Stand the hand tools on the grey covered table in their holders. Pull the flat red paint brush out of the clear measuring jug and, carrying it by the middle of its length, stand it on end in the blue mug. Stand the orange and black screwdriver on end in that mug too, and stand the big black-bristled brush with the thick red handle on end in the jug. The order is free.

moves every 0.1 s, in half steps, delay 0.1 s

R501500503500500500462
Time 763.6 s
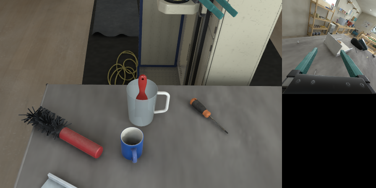C546 R569604436561529427432472432080e537529555

R493504503502498501500
R483510501504494501500
R466522497509488504500
R447532494514482507500
R429542491521478509500
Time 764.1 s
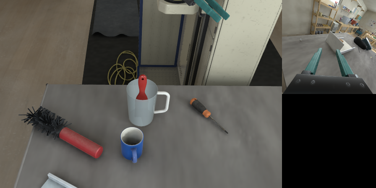C546 R563607435565535432437474426044e534529552

R416550490523474513500
R410554488522472514500
R407558489522472514500
R408562490521474516500
R410564491519476518500
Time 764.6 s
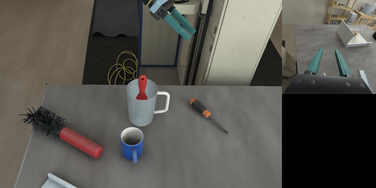C546 R540621431573554459460485409042e515538536

R413564490517478518500
R414568489514478519500
R417572488513478520500
R420574490511478519500
R422578491508480520500
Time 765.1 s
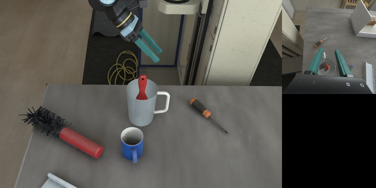C546 R516640428568571484483494402042e501553518

R425580491508482520500
R433578492507484519500
R445570492504486515500
R458554494504488512500
R472538498502492508500
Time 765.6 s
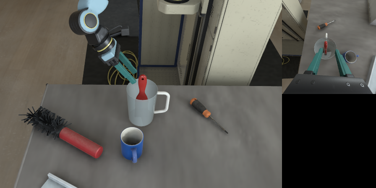C546 R497660425557582499499499400042e494570504

R487518501499496504500
R494506501499500504500
hold
hold
hold
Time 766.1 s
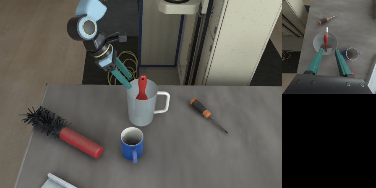C546 R494664424554584501502500400042e494574501

hold
hold
R501502506
hold
R501500506
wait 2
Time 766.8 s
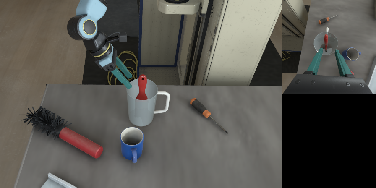C546 R495664425554584501502500400042e494573501

R504506505500500500497
R507512507500500500497
R512522510
R514530514498500499495
R521538516
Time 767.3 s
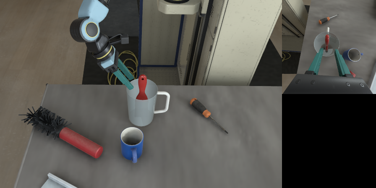C546 R496667426554584501502500400035e494573501

R523542515500500500500
R527544510
R529546507
R528544504
R527540503
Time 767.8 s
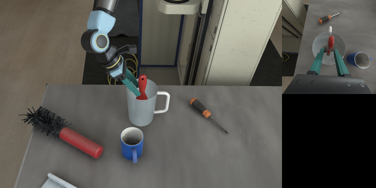C546 R503679429555584501502500400034e494574500

R527538503
R524534504
R518528502
R515522503
R511516502
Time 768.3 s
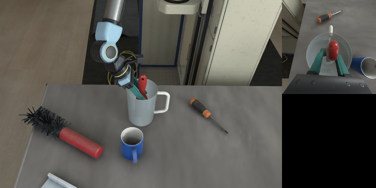C546 R509688429555584501502500400034e495578497

R506510502
hold
hold
R501500503500500500466
hold
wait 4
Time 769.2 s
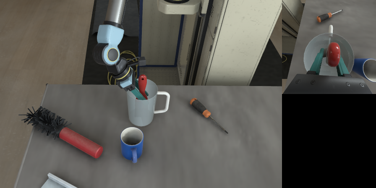C546 R510690429555584501502500400034e495579496

hold
hold
hold
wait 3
R501494503
R501482503
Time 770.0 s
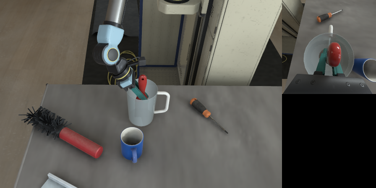C546 R510690429555584501502500400014e495579496

R501464503
R501446503
R501428503
R502414501
R502404501
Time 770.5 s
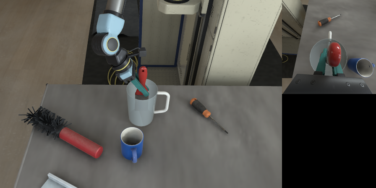C546 R510678429554584501502500400014e498572500

R501400503
R500402500500502500500
R498406496501506498500
R497420486501518498500
R495438475500530500500
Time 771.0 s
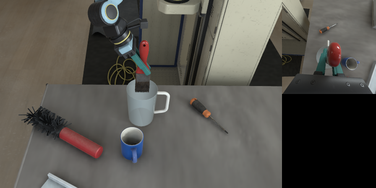C546 R510652428555584500500500400014e503560507

R493456460500544500500
R488472446500554500500
R483486438500560500500
R482498433498564499500
R480508429499564502500
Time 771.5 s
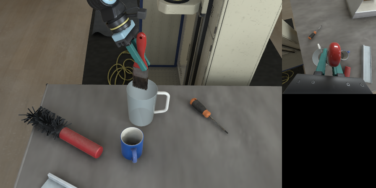C546 R507640415550584478458501409014e507555510

R478516428499564502500
R478528428499564502500
R476538431499564502500
R479548438499564502500
R480556446499562502500
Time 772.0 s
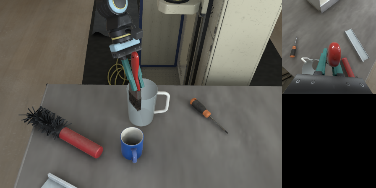C546 R501646395528584453414501449014e514557504

R483560457499556502500
R487554470499548502500
R489542483500536500500
R494528494500522500500
R496516499501510503500
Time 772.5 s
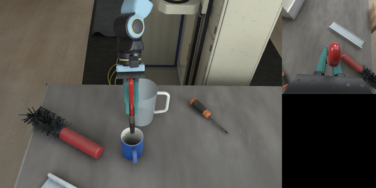C546 R497659384504584445400501494014e524563495

R499506502501504503500
hold
R502500504
hold
R502506501
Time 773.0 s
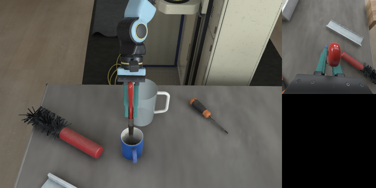C546 R497661383500584445400499499014e526564493

R500512500
R502524501
R501532503499500497500
R498542503
R493546503501500496500
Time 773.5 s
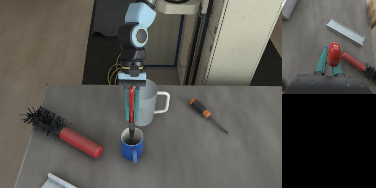C546 R497666383501584446400500499014e525567492

R493550503500500493500
R489550502499498490500
R488550504499500487500
R486548503499500487500
R489540502499500490500
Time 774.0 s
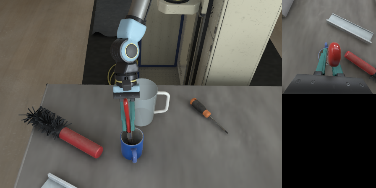C546 R495680383507584446400508499014e516574489

R492536504498500492500
R495528504499500494500
R498522503
R501514503
R499508504
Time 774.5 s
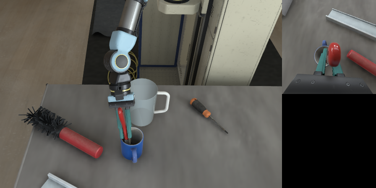C546 R493688383513583445401514499014e509581487

R498504503
hold
hold
R501500503500500500500
hold
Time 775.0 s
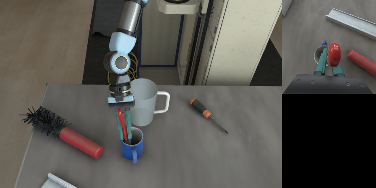C546 R493689383513583445401515499014e509582487

hold
hold
R501500503500500500518
hold
hold
hold
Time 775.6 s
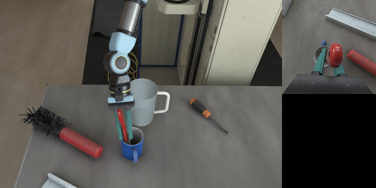C546 R493689383513583446401515499026e509582487

hold
hold
R499494509
R496486517499500502500
R493470524
R492454533
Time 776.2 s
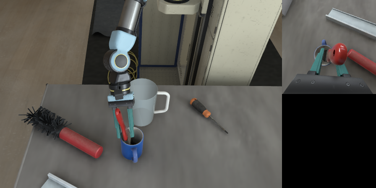C546 R492688384513583445401514499032e508580488

R491442542
R494436546502500501500
R500438548504496501500
R512444547509492501514
R532458545514486500500
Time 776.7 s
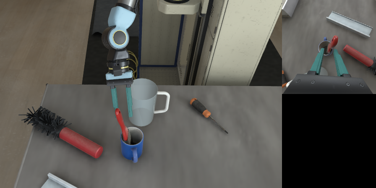C546 R491672395512583446401514498032e510565498

R556472542522480500500
R578488542526476500500
R592500542525474502500
R598510541524474504500
R598516541524478504500
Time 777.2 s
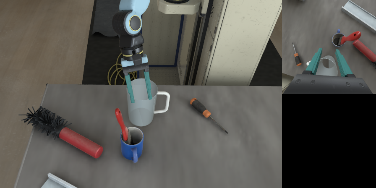C546 R507666406520592466403514482046e523558500

R596520540521480504500
R594522538518480505500
R594526538517480507500
R591530536517482507500
R589534535517482507500
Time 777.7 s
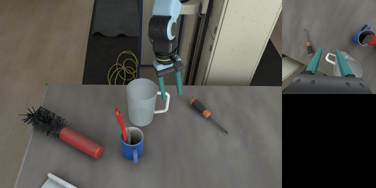C546 R534671416519597488407514466046e538557498

R588542537518480509500
R584548536517480511500
R581552534517482511500e540540469
R573560531517482511500e524548463
R563566527514480512500e526556460
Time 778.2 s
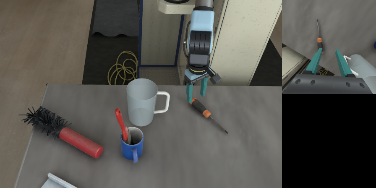C546 R557683425511599507413513452046e552563493

R553566525512482510500e524558461
R540558519511484509500e521556464
R524544514509488508500e517548471
R513530509504494505500e510536478
R506514506501498503500e503524485
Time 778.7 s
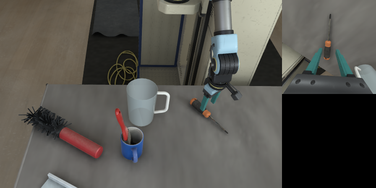C546 R570699431499598519420511440046e558575485

hold
hold
R499500502
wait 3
R497502501
hold
